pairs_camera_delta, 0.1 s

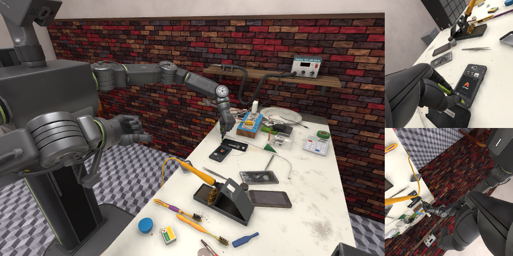R -102 18 472, 89 1 47, -46 -15 88, 16, tips 14 20 91, 14 59 92, 5 37 62, -8 34 56, -18 33 50. L 155 26 952, -10 92 39, -39 -39 83, 0, tips 15 -29 104, 14 -46 106, 5 -38 53, -8 -34 48, -17 -32 45. Camera 558, 0 -88 -48

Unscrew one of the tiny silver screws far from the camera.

R: position x=+0 y=+0 z=+0 grip=-1 thumb thumb_x=+0 thumb_y=-1 thumb_z=+0 index index_x=+1 index_y=+0 index_z=+0 middle middle_x=+0 middle_y=-1 middle_z=+0 ring ring_x=+0 ring_y=+0 ring_z=+0 little little_x=+1 little_y=+0 little_z=+0 | L: position x=-1 y=+0 z=+3 rotation rx=+0.1 ry=-19.8 rz=-11.2 thumb thumb_x=+1 thumb_y=-20 thumb_z=-8 index index_x=+4 index_y=+21 index_z=-10 ring ring_x=+0 ring_y=+0 ring_z=+0 little little_x=+0 little_y=-1 little_z=+0
